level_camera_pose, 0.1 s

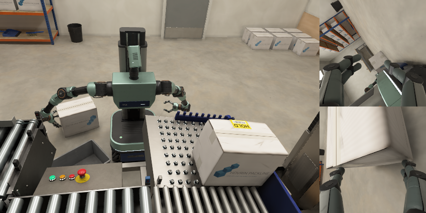R -858 1409 1526, 14 70 70, 34 63 -70, 126, tips 0 -75 145, 12 74 147, -12 74 146. L 151 1429 1824, -92 23 31, -1 78 -63, 52, tips 0 35 145, 12 -34 147, -12 -34 147. Camera 1613, 4 62 79, 100 -7 0
R286852631514570570534563430126t500500500i500500500m500500500 L538857706408523531499578437052t500500500i500500500m500500500

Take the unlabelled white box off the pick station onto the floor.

R287853635517570569531563429126i500499500m500499499 L538857706408523531499578438053
